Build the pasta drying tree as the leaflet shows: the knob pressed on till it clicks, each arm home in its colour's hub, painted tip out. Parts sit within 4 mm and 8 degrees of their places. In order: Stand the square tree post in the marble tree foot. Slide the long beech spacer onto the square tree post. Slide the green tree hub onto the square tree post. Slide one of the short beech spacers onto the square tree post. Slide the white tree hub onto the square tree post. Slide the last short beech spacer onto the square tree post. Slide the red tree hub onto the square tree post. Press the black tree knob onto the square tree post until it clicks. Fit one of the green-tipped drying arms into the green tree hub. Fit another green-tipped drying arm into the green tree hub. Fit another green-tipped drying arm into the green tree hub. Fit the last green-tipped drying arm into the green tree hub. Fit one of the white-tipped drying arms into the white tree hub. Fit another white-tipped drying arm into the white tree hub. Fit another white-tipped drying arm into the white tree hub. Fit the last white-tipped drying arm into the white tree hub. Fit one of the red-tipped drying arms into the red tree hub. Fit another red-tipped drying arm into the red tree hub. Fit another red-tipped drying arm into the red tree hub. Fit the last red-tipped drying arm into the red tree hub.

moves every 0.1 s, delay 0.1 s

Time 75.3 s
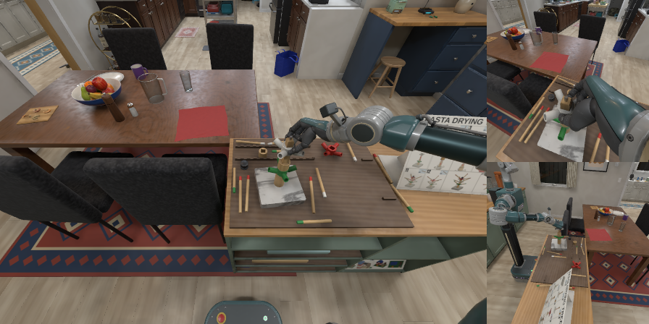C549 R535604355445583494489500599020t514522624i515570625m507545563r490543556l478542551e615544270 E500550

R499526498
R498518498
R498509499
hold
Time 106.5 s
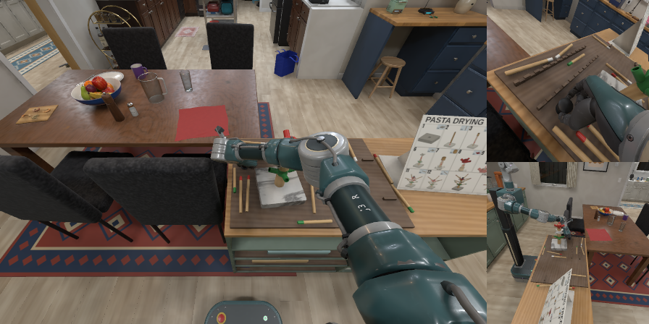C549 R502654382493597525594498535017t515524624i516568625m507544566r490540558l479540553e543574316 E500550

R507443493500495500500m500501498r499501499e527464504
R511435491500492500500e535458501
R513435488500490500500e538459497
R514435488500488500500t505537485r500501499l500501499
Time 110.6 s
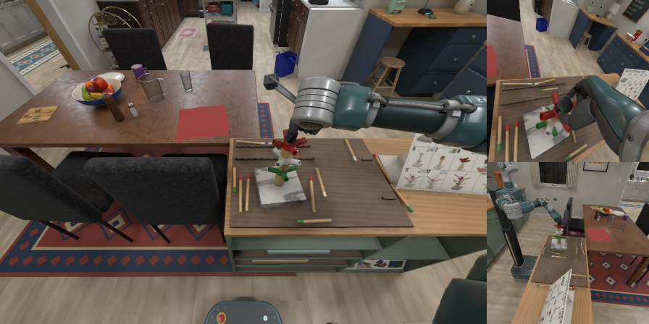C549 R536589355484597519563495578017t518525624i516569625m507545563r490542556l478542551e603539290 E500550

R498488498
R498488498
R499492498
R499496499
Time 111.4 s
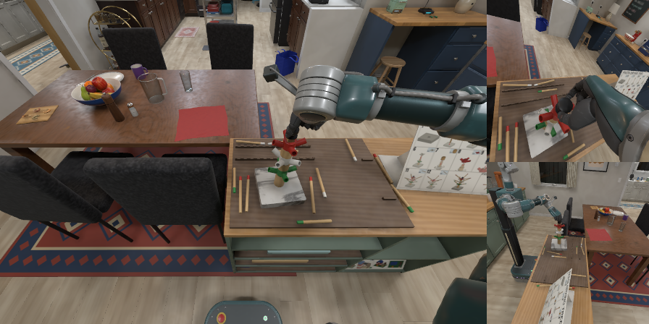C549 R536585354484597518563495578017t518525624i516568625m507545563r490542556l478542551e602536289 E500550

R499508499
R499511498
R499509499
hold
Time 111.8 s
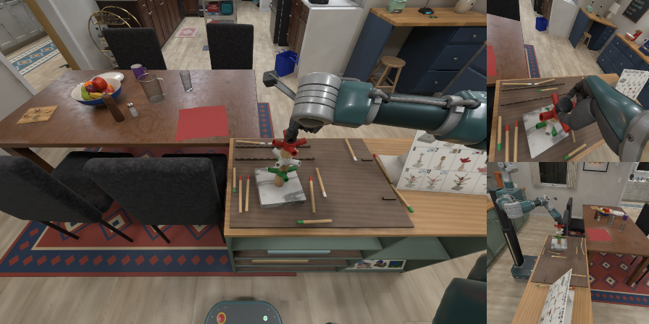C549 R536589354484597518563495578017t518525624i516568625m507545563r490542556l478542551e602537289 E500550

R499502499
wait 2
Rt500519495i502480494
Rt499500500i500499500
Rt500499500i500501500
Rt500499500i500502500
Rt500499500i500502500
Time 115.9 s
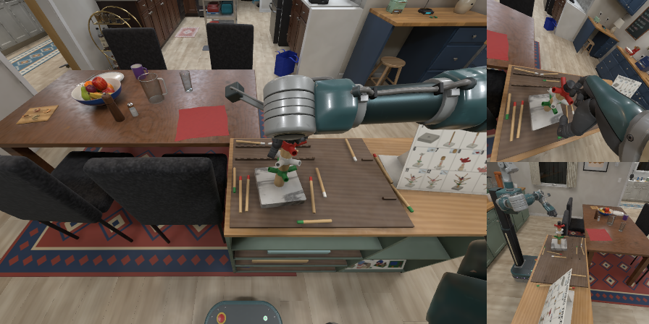C549 R522584336496599511552493585027t516516608i517572608m507544574r490540566l479539560e593529295 E500550

R485534497496492492500t501508499i500495500
R487537501496492492500t500502499i500498499
R488537504496492492500t500504498i502492497m500500498r500500498l500501498e480512516
R489536506496493491500t500498500i500499500m499500500r500499500l500501500
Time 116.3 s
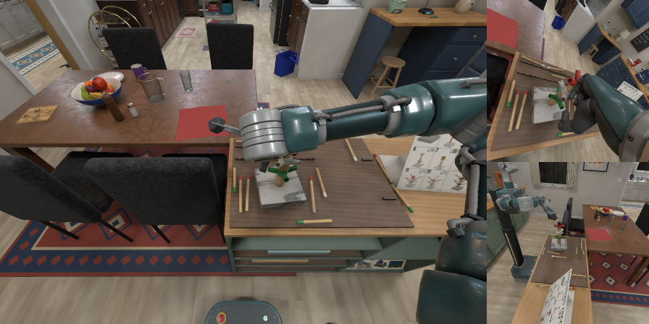C549 R517597335506600505542492591016t517525606i517567607m507544574r490540566l479539560e585533303 E500550

R489536507496492491500t501503500i500500501
R490537507497492492500t500503500i500498500m500500501r500500501l500500501
R490537507497492492500t501511497i502490496m500500497r500501498l500500498
R491537507496493492500t500501500i499500500m500500501r500501500l500499500e478516512
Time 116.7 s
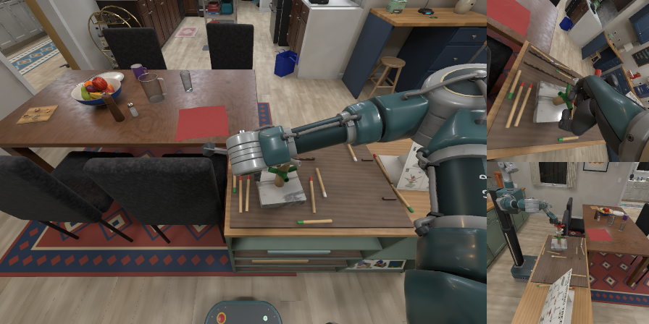C549 R513613338518598501531493595011t517528606i518564607m506544574r490540566l478540559e577539309 E500550

R490537507496493492500i499504502m500500501e478515511
R490538507497493492500e479518510
R490538507497493493500t500498501e478520509
R491537507497493493500i500501500
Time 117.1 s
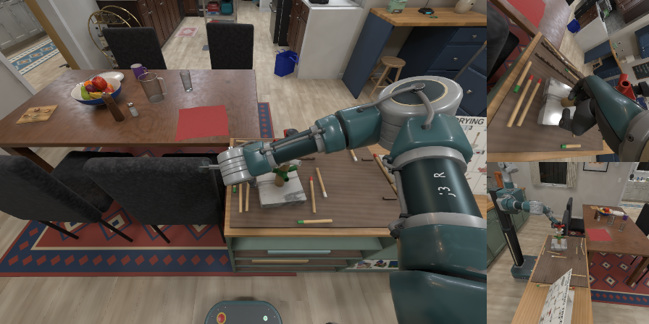C549 R510627341529596498521496598011t517529606i518565608m506544574r490541566l478539559e568545314 E500550

R491536508498493493500
R491536507498494494500
R491534507498495495500
R493531507499496495500
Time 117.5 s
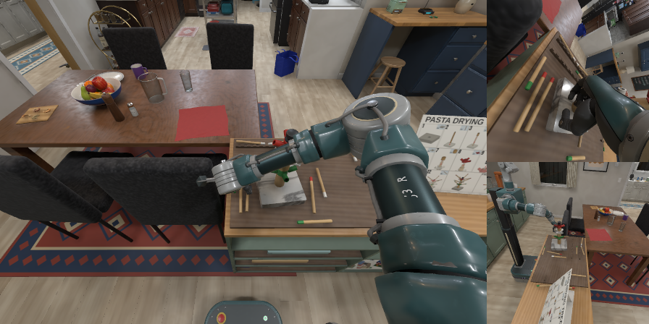C549 R507642345538592497512498599012t518528606i518566608m506544574r490541566l478539559e559554317 E500550

R495526506500497496500
R496522505500498497500e496525498
R497519505500498498500e500525497
R499512503e502518497
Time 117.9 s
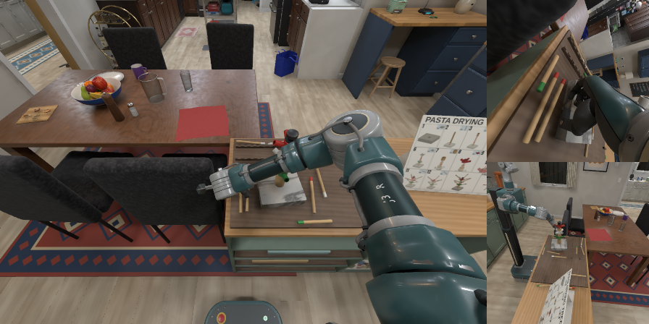C549 R506653348543590498508499600012t518528606i518566608m506544574r490541566l478539559e554563318 E500550

R499504501
hold
hold
R499506499
R500513499500499501500e502514497
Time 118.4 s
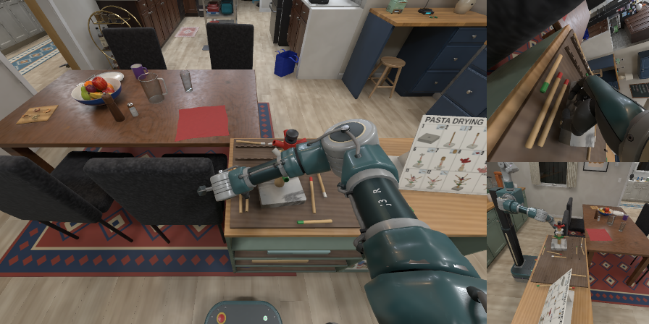C549 R506655349543590498507499600012t518528606i518566608m506544574r490541566l478539559e554568317 E500550

R500515499e503518496
R501512499e505518495
R507506500e509509496
R515503499e513501497
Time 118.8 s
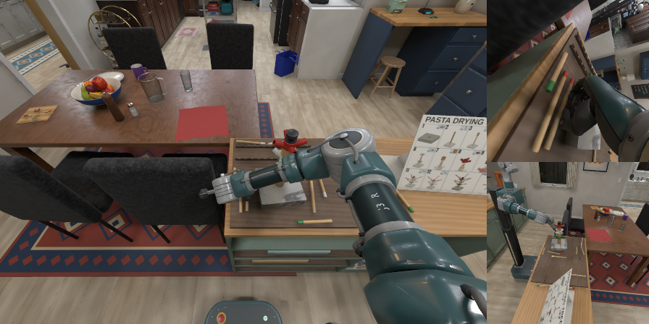C549 R506660349543590498506499600011t518528606i518565607m506544574r490541566l478539559e555573315 E500550

R520502498
R519500499
R512493499
R507487500
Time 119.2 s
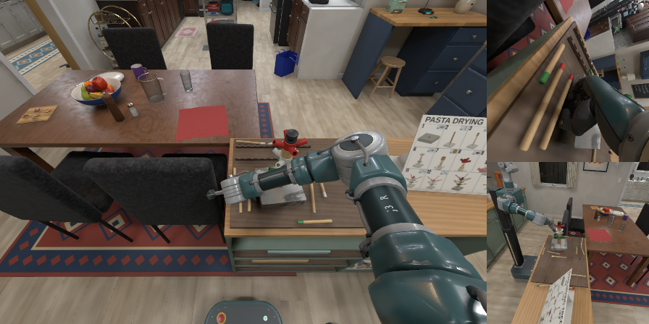C549 R512660348542591498506499600011t517528606i518566608m506544574r490541566l478539559e561573314 E500550

R500483499
R497480500
R496486499
hold
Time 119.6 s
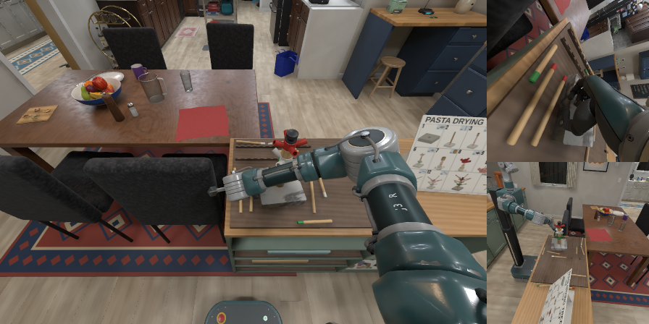C549 R513655348543590498506499600011t517528606i518566608m506544574r490541566l478539559e564569314 E500550

hold
hold
hold
R496494495494490492500t500502500i500499500
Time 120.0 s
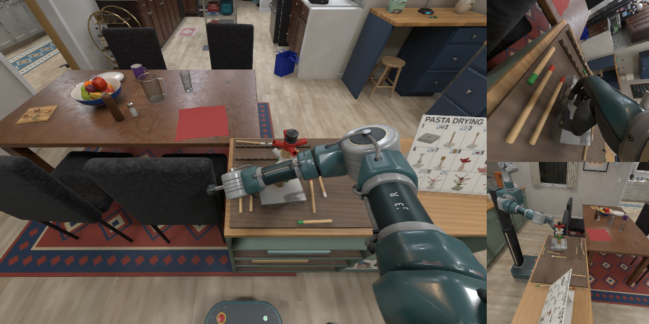C549 R513653348543590498506499600012t517528606i518566608m506544574r490541566l478539559e563569314 E500550

R492488491488480484500t501506498i501494498m500500498r500500499l501501499e485482507
R490485490484475480500t500502499i500498499m500499500r500499500l501500500e477476509
R491487490483474479500t501506497i501494497m500500498r500500498l500501499
R492489490483474480500t499498501i499502501m500500501r500500501l500500501e484491504
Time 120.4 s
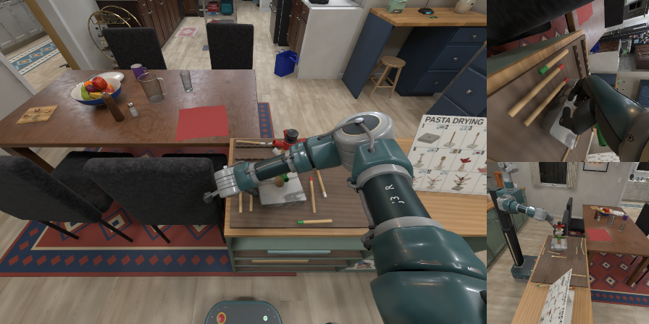C549 R511648346561579497483517597006t518532605i518562607m506543573r490540565l479539559e558563317 E500550

R493491490483473480500e492504501
R494492490483473481500e494509500
R495492491483473480500t500499501e491504501
R495491491483473481500e491503501
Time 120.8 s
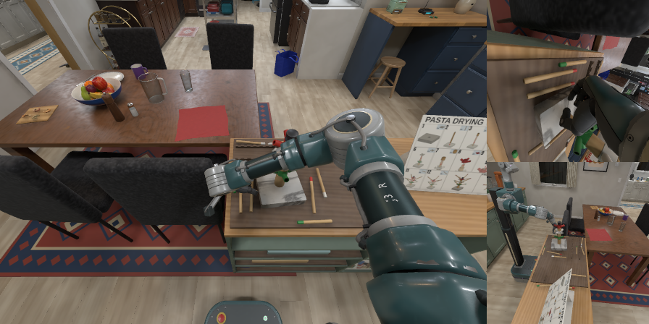C549 R509644342580560507458547578008t517530606i518564608m506543574r490540566l479539560e554562318 E500550

R494492491483473481500e490501501
R495493489483473481500e487495502
R495493489483473481500
R496493489483473482500e489495502
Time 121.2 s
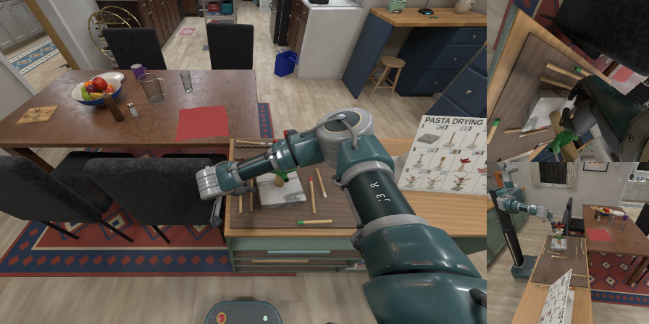C549 R508641340588541526452575546008t517531606i518564608m506543574r490540566l479539560e549562318 E500550

R496493490482473482500e495503500
R497494489482472482500e493501500
R496494489482472483500e490493501
R496495488482472483500e488491501
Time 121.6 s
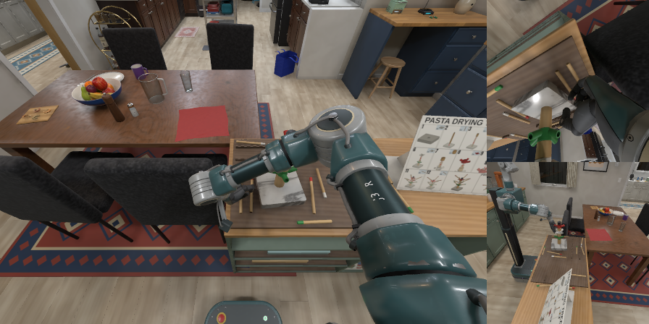C549 R506638337582529550463592508008t517531606i518564608m506543574r490540566l479539560e546561319 E500550

R497495488482473483500e489491501
R497495488482473483500e493498500
R498497488481472484500e499503500
R497496489481472484500e497501500
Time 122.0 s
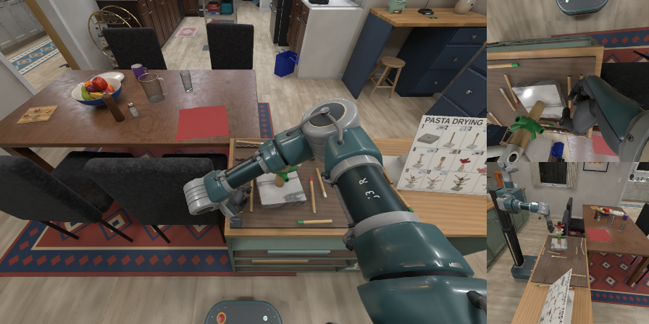C549 R505637333565527571489596474008t517531606i518564608m506543574r490540566l479539560e542559319 E500550

R497498489481472484500e493496500
R496497489481473484500e491491501
R497499488481473484500
R497501489481472485500
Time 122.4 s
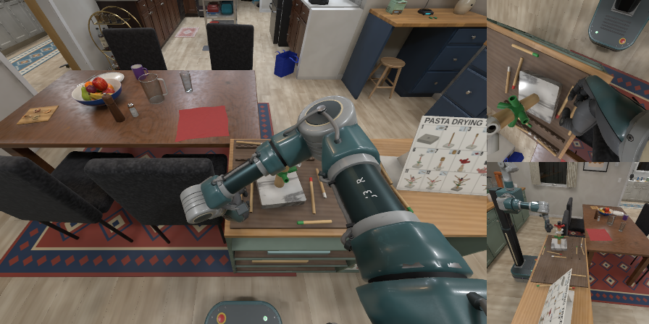C549 R503635330542536583524584451008t517531606i518564608m506543574r490540566l479539560e540556319 E500550

R497500490480472485500
R497503490480473485500e498500500
R497504491480473485500e502507500
R497505492480473486500
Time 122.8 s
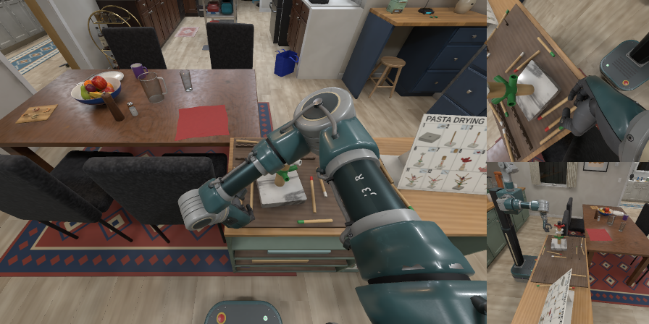C549 R501636326519553582560560447008t517531606i518564608m506543574r490540566l479539560e537553319 E500550

R497505493479473486500
R496506492479473486500
R495507492479473486500
R494508492479473486500
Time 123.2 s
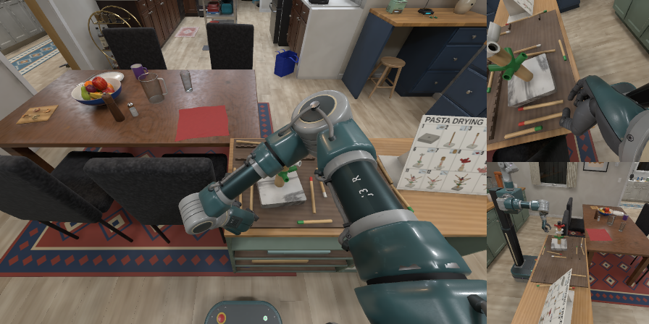C549 R499640322504574567587531461008t517531606i518564608m506543574r490540566l479539560e537554319 E500550

R494509492478473486500e499509500
R493510491478473486500e501515500
R494512491479475488500e503522499
R495508493487484492500e501516499
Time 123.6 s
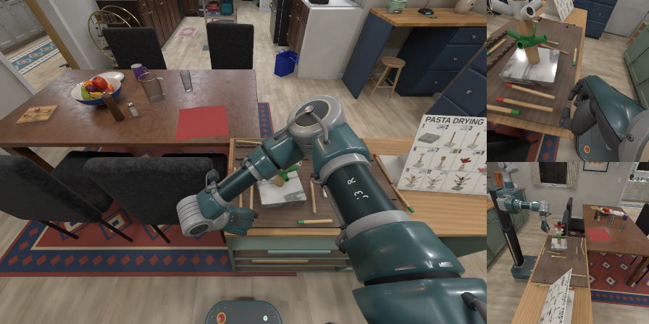C549 R497644318499591542599505490008t517531606i518564608m506543574r490540566l479539560e535557319 E500550

hold
R499500499499499499500
hold
hold
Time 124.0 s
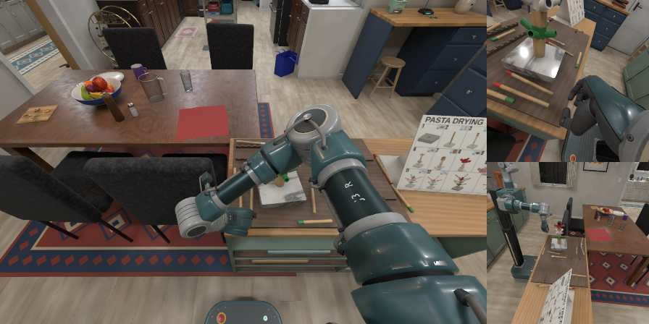C549 R496646317501594534600500500008t517531606i518564608m506543574r490540566l479539560e535561319 E500550

hold
R500502521501500500500
R500506544501499500500
R501511558501499499500
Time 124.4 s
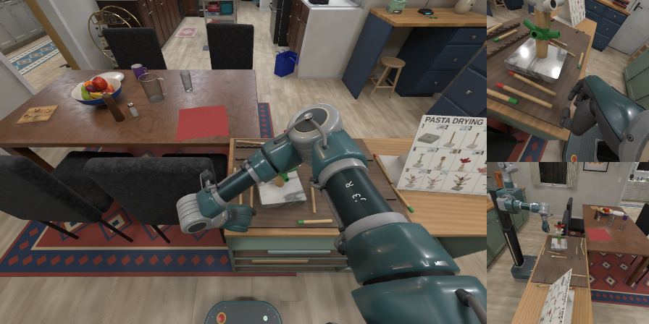C549 R496647323501594534600500499008t517531606i518564608m506543574r490540566l479539560e536560319 E500550

R500515555
R500520539
R500523521501499500500
R500517506
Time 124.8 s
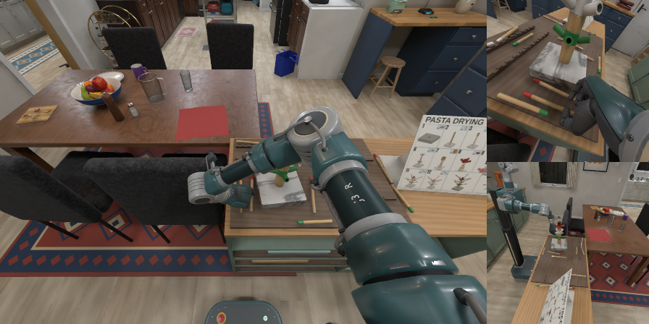C549 R497653341501594534600499500008t517531606i518564608m506543574r490540566l479539560e536562319 E500550

R499507501501500500500
hold
hold
R500508499501500500500
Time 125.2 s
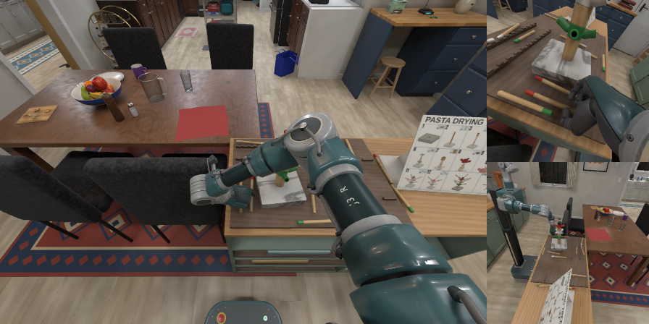C549 R497657343501594535600499500008t517531606i518564608m506543574r490540566l479539560e535565318 E500550

R500516499e500516497
R500518498e502521496
R500513498e502517497
R500507499e502511498
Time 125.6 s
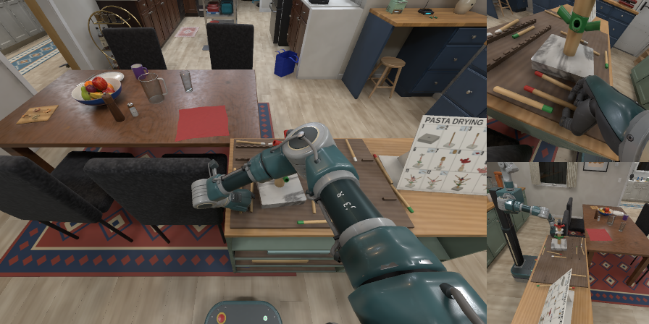C549 R497662342501593536600499500008t517531606i518564608m506543574r490540566l479539560e535570317 E500550

Re501505499
R500500499
Rt500499500
hold
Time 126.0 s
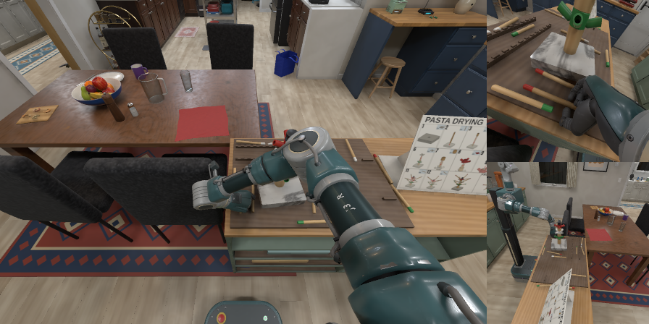C549 R497663343501593536600499500008t518531606i518564608m506543574r490540566l479539560e536573317 E500550

Rm500500501
Rt500504500i501496500
Ri501495500
Rt500504500
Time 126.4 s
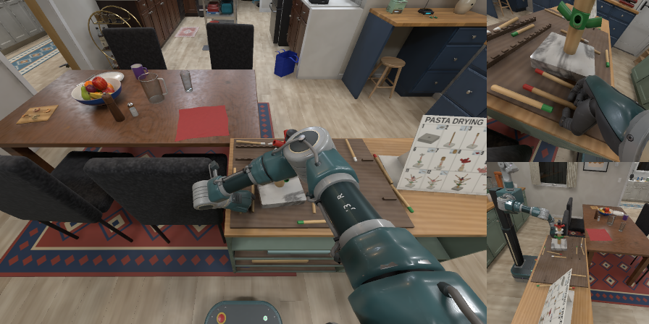C549 R497663343501593536600499500006t518532606i518562608m506543574r490540566l479539560e536573317 E500550

Rt500503500i500495500
Ri500495500
Rt500499500i499500500
Rt500500498i500498498m500500499r500500499l500500499
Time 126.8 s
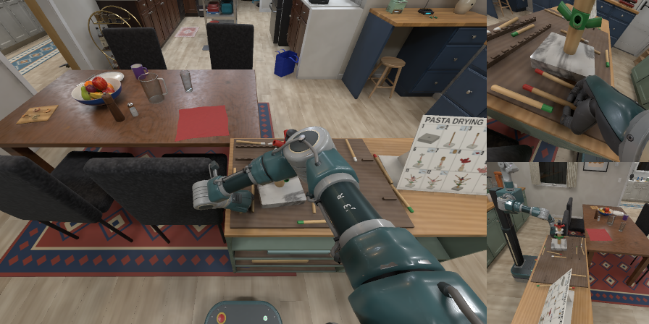C549 R497663343501593536600499500001t518534607i518558608m506543575r490540566l479539560e536573317 E500550

Rt500504497i501496497m500500497r500500497l500500497
Rt501506496i502493496l501500497
R499500499t501504498i501496498m500500497r500500497
Rt500502500i500497500m500500497r500500497l501501498
